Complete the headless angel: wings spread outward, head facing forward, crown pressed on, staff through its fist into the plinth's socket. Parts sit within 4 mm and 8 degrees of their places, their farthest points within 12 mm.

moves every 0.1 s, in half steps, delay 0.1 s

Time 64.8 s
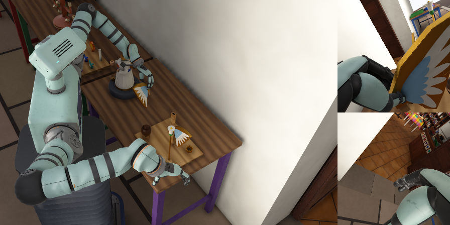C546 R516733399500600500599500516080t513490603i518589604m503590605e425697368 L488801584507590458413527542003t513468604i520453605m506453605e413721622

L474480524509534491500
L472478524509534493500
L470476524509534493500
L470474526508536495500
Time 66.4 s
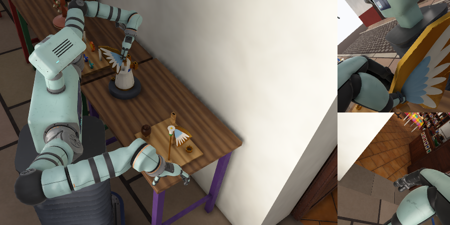C546 R516733399500600500599500516080t513490603i518589604m503590605e425697368 L455777614478597489500512599003t513468604i520453605m506453605e403716621

L465476557514534505500
L471482560514536503500
L479488562516536503500
L485496565516536501500
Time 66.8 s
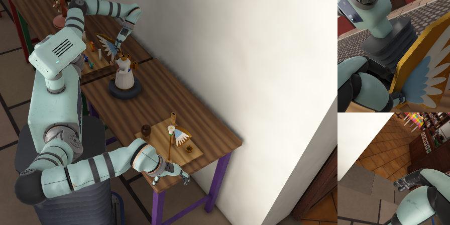C546 R516733399500600500599500516080t513490603i518589604m503590605e425697368 L447773628474596504525503597003t513468604i520453605m506453605e403715621

L493504566514536499500
L499512566514536499500
L507520565510536501500
L513526561506538502500
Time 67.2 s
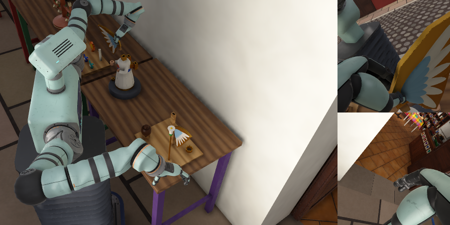C546 R516733399500600500599500516080t513490603i518589604m503590605e425697368 L446775644477595520549493587003t513468604i520453605m506453605e408716621

L520532552500538504500
L524538544494538503500t507460471i494525485
L527538538492536503500
L526536530490532503500
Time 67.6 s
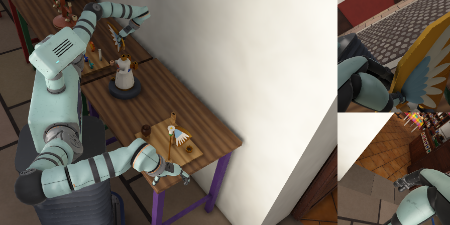C546 R516733399500600500599500516080t513490603i518589604m503590605e425697368 L451783655480595523571497571003t513468604i520453605m506453605e421719620

L520528522490524501500
L513518513494518500500
L506506504498510500500
hold
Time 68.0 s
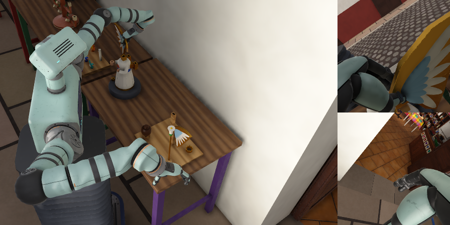C546 R516733399500600500599500516080t513490603i518589604m503590605e425697368 L455789660482596520581503559003t513468604i520453605m506453605e431724619

hold
hold
L498498500
hold
L502500494502500500500
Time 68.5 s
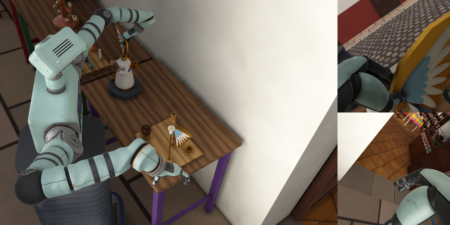C546 R516733399500600500599500516080t513490603i518589604m503590605e425697368 L455789660483596520581503558003t513468604i520453605m506453605e432725619

L507504487504498502500
L509506483504498504500
L509506483503498506500
L507504487
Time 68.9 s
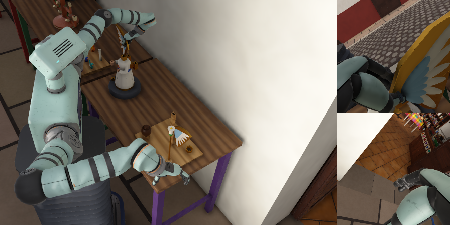C546 R516733399500600500599500516080t513490603i518589604m503590605e425697368 L457790658481596522581503559003t513468604i520453605m506453605e433725618

L503502490502500502500
L500502494
L498504498
L498504498
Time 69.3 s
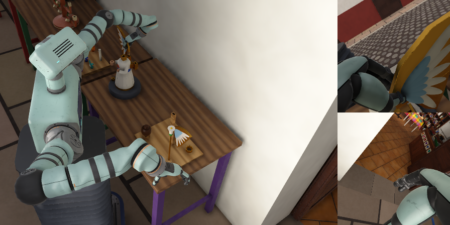C546 R516733399500600500599500516080t513490603i518589604m503590605e425697368 L458792656478595523580504559003t513468604i520453605m506453605e434726618

L500504498
L498504498
L498504498
L498502498
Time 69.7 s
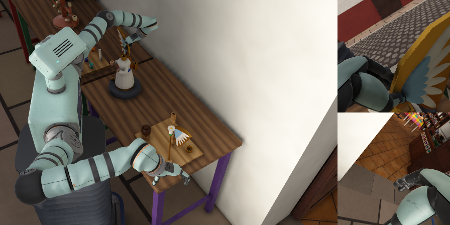C546 R516733399500600500599500516080t513490603i518589604m503590605e425697368 L458794656478595523581504559003t513468604i520453605m506453605e435727618

hold
L498500500
hold
hold
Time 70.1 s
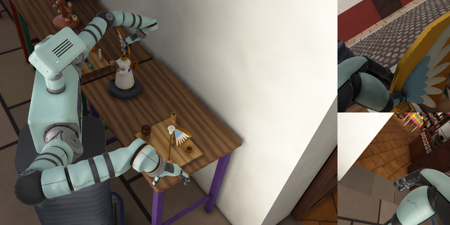C546 R516733399500600500599500516080t513490603i518589604m503590605e425697368 L458794656478595523580504559003t513468604i520453605m506453605e435727618

L498506500
L498512500502502502500
L500516500502506502500
L500518500500506500500
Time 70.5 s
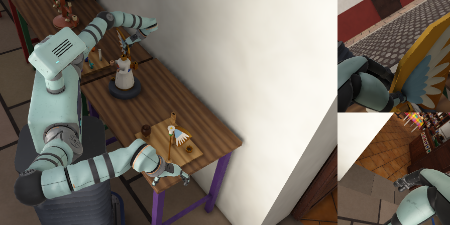C546 R516733399500600500599500516080t513490603i518589604m503590605e425697368 L458795656478594524581504558003t514468604i520453605m506453604e435728618

L500520500498504500500
L502524500498504500500t504460472m498521486
L502526502t505459470i494525487m498521487
L502526502
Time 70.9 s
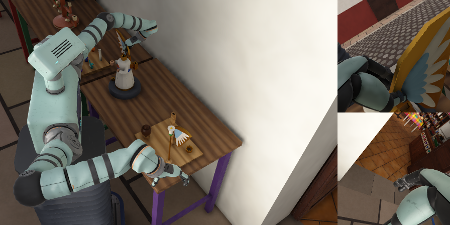C546 R516733398500600500599500516080t513490603i518589604m503590605e425697368 L458798655479595525583504556003t515468603i520452605m505453604e435729618

L502524502500502500500
L500524502
L500526502
L502526502498502500500
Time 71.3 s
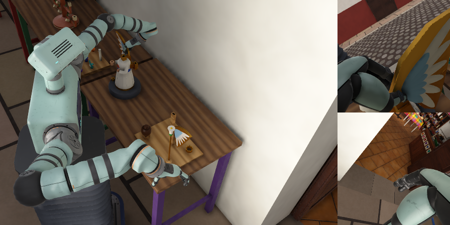C546 R516733398500600500599500516080t513490603i518589604m503590605e425697368 L458800655479594525583504555003t516468603i520452606m505453604e436731618

L500524504
L500518504
L498506506498498500500
L498496506
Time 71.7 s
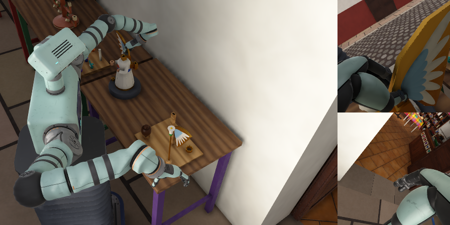C546 R516733398500600500599500516080t513490603i518589604m503590605e425697368 L458801655479594525584504555003t517468603i520452606m505453604e436732618

L498496504500498500500
hold
hold
L498498502500506498500
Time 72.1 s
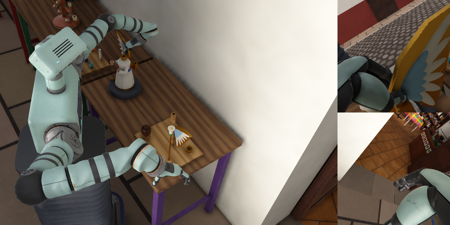C546 R516733399500600500599500516080t513490603i518589604m503590605e425697368 L458801655478594525583505556003t516468603i520452606m505453604e436731618

L500498504500512498500
L500498504500510500500
L498498504500508500500t505460470i494526485
hold
